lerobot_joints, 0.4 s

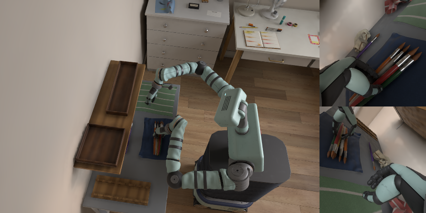R joints 82 74 -43 94 121 -75 4, 631 -221 868, 4 5 -100, 59 81 7, 16, tips 13 25 104, 18 53 105, 4 54 106. L joints 95 30 -56 108 97 -140 141, 548 -17 824, 0 1 -100, -100 -9 0, 16, tips 13 -25 105, 19 -53 106, 3 -53 106. Torso joints 85. Base. Camera 523 629 2111, 3 -55 -83, -99 -12 4
{"right_j1.pos": 82.0, "right_j2.pos": 73.7, "right_j3.pos": -43.3, "right_j4.pos": 94.0, "right_j5.pos": 120.6, "right_j6.pos": -74.9, "right_j7.pos": 4.3, "right_grip.pos": 20, "right_thumb_x.pos": 12.9, "right_thumb_y.pos": 24.9, "right_thumb_z.pos": 104.2, "right_index_x.pos": 17.7, "right_index_y.pos": 53.2, "right_index_z.pos": 105.3, "right_middle_x.pos": 3.9, "right_middle_y.pos": 53.5, "right_middle_z.pos": 105.6, "left_j1.pos": 94.5, "left_j2.pos": 30.0, "left_j3.pos": -56.2, "left_j4.pos": 108.2, "left_j5.pos": 96.7, "left_j6.pos": -140.3, "left_j7.pos": 140.8, "left_grip.pos": 20, "left_thumb_x.pos": 12.7, "left_thumb_y.pos": -24.8, "left_thumb_z.pos": 104.9, "left_index_x.pos": 18.5, "left_index_y.pos": -53.2, "left_index_z.pos": 105.9, "left_middle_x.pos": 2.9, "left_middle_y.pos": -53.5, "left_middle_z.pos": 105.5, "t1.pos": 84.7, "forward.pos": 0.0, "left.pos": 0.0, "turn_left.pos": 0.0}

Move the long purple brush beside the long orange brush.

{"right_j1.pos": 82.0, "right_j2.pos": 73.7, "right_j3.pos": -43.3, "right_j4.pos": 94.0, "right_j5.pos": 120.6, "right_j6.pos": -74.9, "right_j7.pos": 4.3, "right_grip.pos": 20, "right_thumb_x.pos": 13.0, "right_thumb_y.pos": 25.0, "right_thumb_z.pos": 104.2, "right_index_x.pos": 17.7, "right_index_y.pos": 52.9, "right_index_z.pos": 105.2, "right_middle_x.pos": 3.9, "right_middle_y.pos": 53.4, "right_middle_z.pos": 105.6, "left_j1.pos": 95.4, "left_j2.pos": 30.0, "left_j3.pos": -54.5, "left_j4.pos": 106.1, "left_j5.pos": 95.9, "left_j6.pos": -139.3, "left_j7.pos": 137.1, "left_grip.pos": 21, "left_thumb_x.pos": 12.0, "left_thumb_y.pos": -24.8, "left_thumb_z.pos": 105.0, "left_index_x.pos": 18.5, "left_index_y.pos": -52.7, "left_index_z.pos": 105.9, "left_middle_x.pos": 2.9, "left_middle_y.pos": -53.2, "left_middle_z.pos": 105.5, "t1.pos": 84.7, "forward.pos": 0.0, "left.pos": 0.0, "turn_left.pos": 0.0}
